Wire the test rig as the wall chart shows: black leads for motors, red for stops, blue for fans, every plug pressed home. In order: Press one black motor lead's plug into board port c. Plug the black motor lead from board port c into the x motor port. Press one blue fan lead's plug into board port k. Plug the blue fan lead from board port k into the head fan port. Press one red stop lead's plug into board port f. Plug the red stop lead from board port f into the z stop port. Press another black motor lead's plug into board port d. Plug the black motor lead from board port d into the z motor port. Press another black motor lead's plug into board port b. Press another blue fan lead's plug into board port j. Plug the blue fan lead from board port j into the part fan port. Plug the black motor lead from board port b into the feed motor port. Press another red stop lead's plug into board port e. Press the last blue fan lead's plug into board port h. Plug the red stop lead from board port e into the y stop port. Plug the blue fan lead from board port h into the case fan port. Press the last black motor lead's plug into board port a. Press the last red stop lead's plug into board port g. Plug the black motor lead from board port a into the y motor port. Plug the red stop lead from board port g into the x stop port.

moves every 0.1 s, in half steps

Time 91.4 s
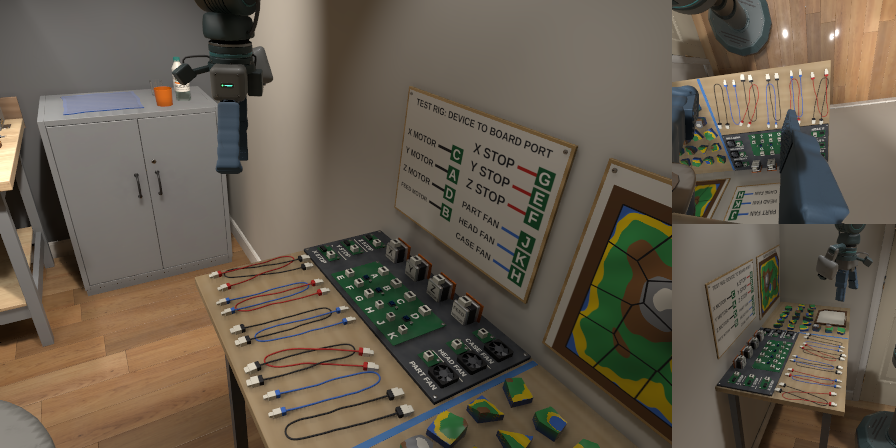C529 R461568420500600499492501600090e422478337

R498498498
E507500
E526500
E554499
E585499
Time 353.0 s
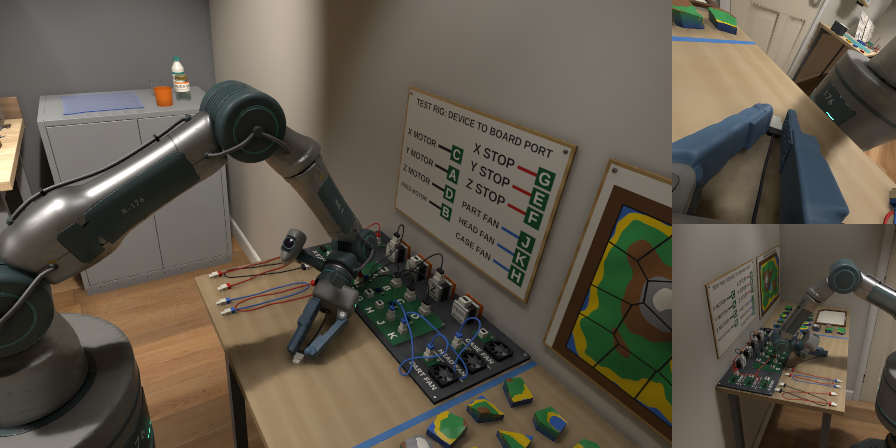C529 R486650393458544420409485540015e465547412

hold
R497498499
hold
hold
hold
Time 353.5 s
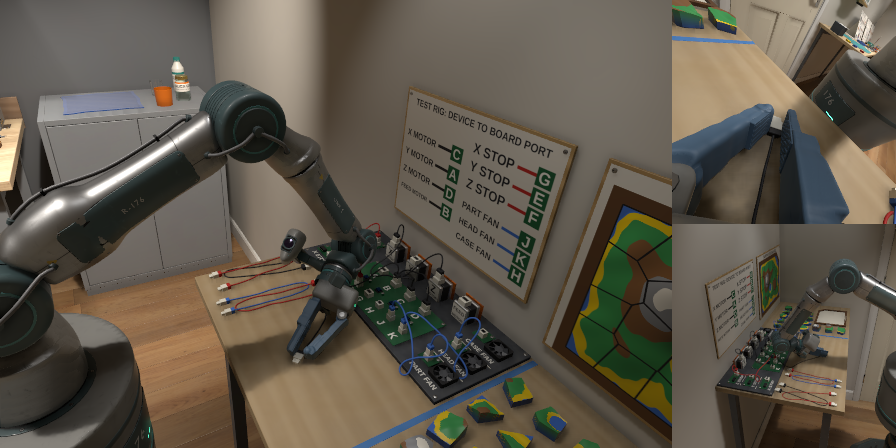C529 R486650393458544420409485540015e465547412

R501488497502500496500
R504474500506502494500
R511462503514506489500
R520456506525510483500
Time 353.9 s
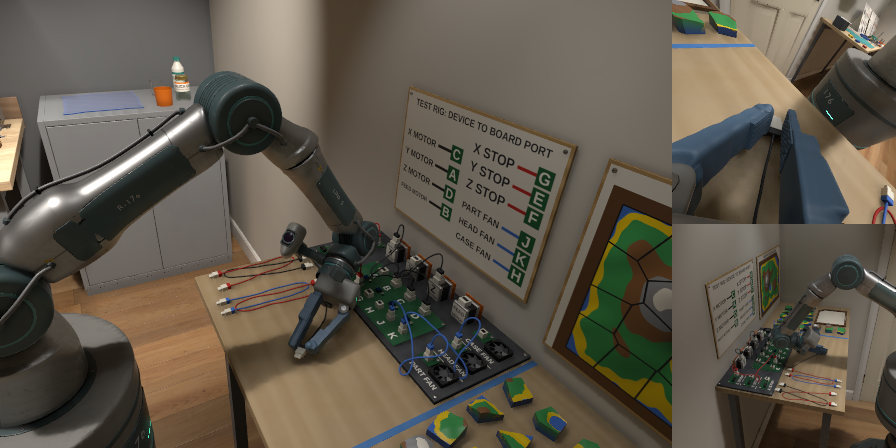C529 R488646394458549423410487541015e463542410

R533454512535514476500
R544454517540518474500
R556456522543518471500
R564460525542518469500
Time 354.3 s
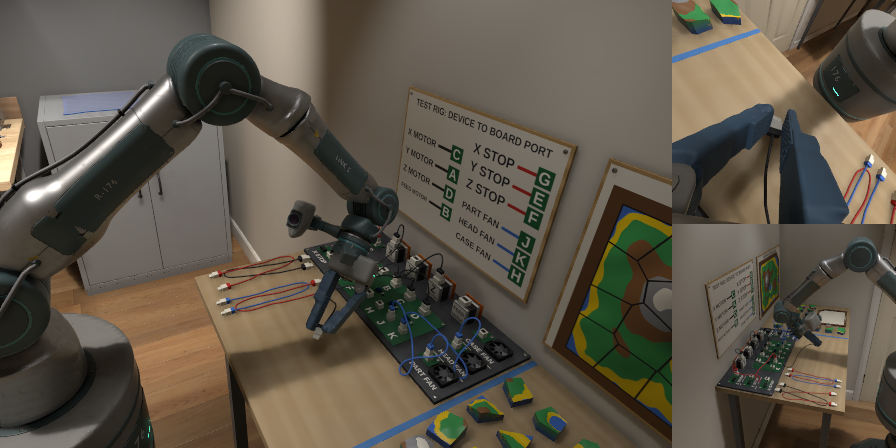C529 R497637397462574444413491548015e458528399

R570464526543518467500
R576468529543518467500
R585470531542516466500
R591472533540516465500
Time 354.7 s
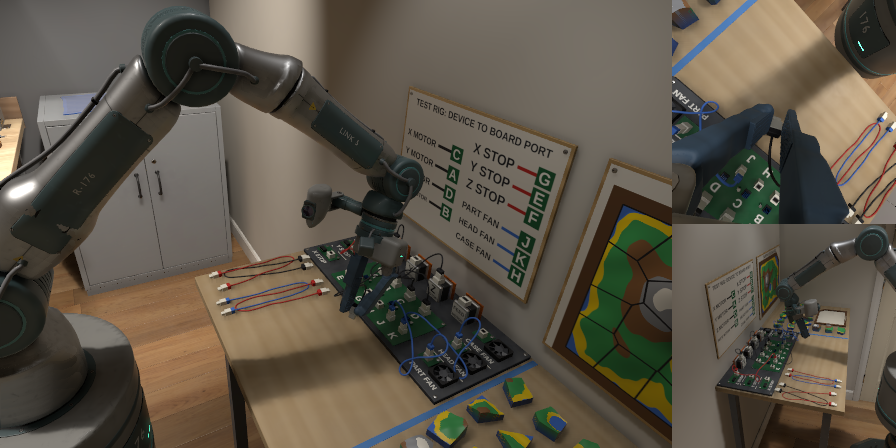C529 R512631404476593474418495557015e454520389

R598474536540518463500
R606478536538518461500
R612482540539518461500
R615486542538518463500
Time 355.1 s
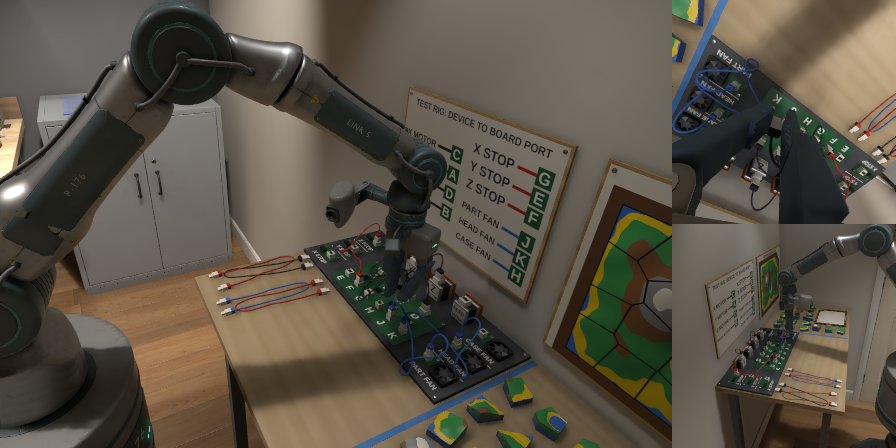C529 R534627412499600502425498566015e454518383

R620494544536520462500
R619500543536520462500
R605508538531520465500
R587514531525518471500
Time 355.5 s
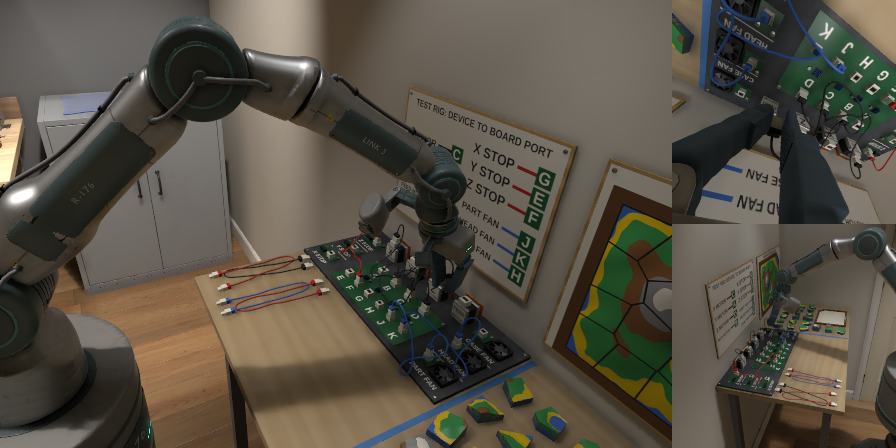C529 R558627421525594523435499576015e460523382

R559520521516512482500
R534526513508506491500
R513522506
R502514504
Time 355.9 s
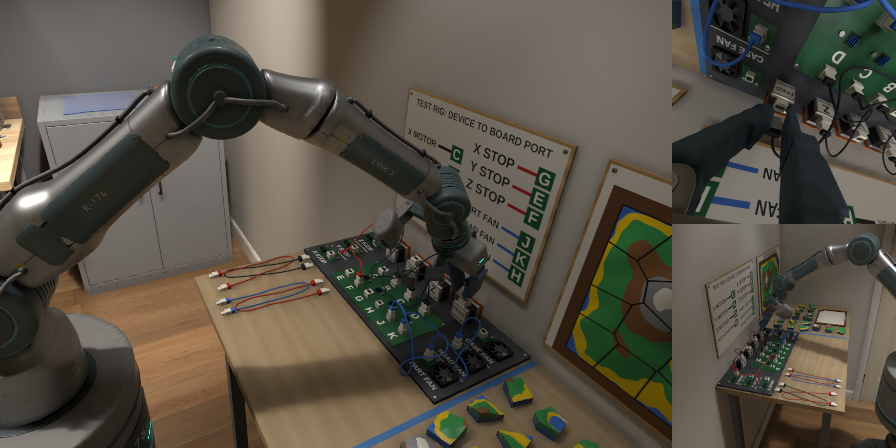C529 R567632424535589528439499579015e464528383

R497506500
R496506499
hold
R498502499
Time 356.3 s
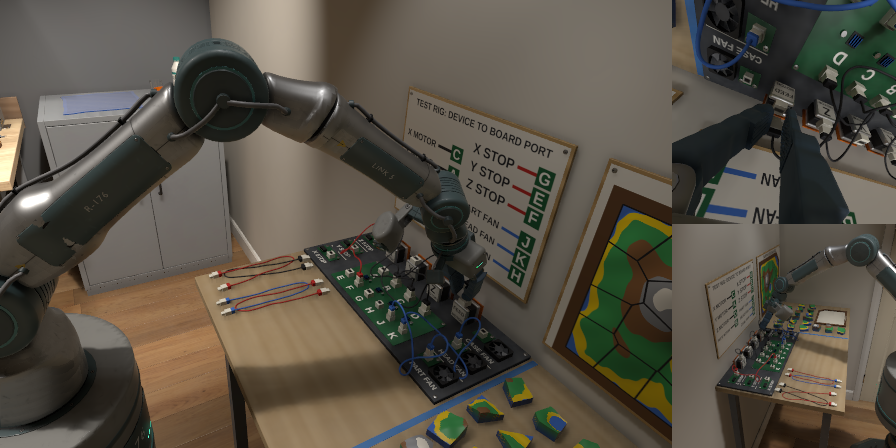C529 R567633424535589528439499579015e465528383

hold
hold
hold
R498500499501500498500
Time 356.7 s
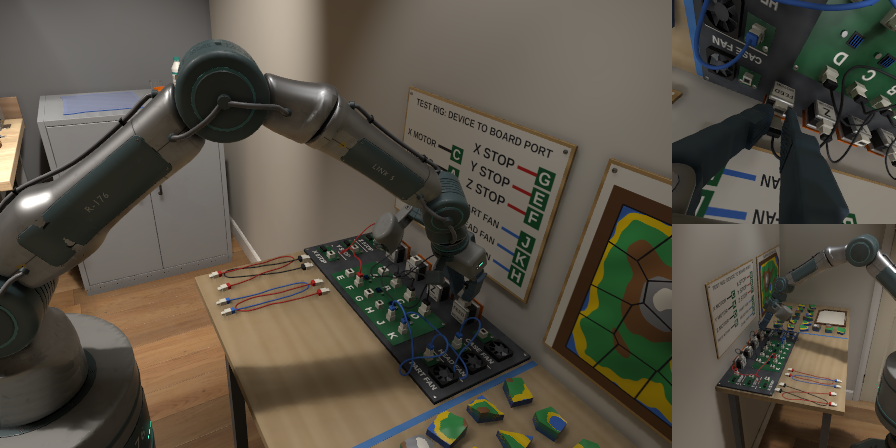C529 R567634424535589528439499579015e465529383

R498504499504498498500
R498508499504498498500
R498508499504498498500
R497506500
